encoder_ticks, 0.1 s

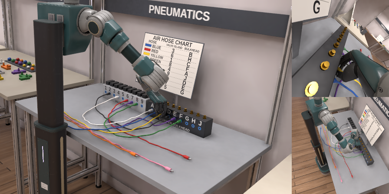R joints 15 51 -49 105 20 -112 142, 359 -344 49, -2 -9 -100, -20 -98 9, 9, tips 15 32 124, 24 57 126, 7 55 126, -10 40 66, -21 39 60. Torso joints 893. Base. Camera -1106 -1118 714, 81 48 -32, 53 -85 6
2222,2626,1489,3247,2276,773,3668,9,15,32,124,24,57,126,7,55,126,-10,40,66,-21,39,60,893,0,0,2048

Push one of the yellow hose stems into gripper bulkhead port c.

2223,2625,1488,3246,2275,773,3668,0,20,71,105,20,36,117,4,38,115,-10,40,63,-21,39,58,893,0,0,2048
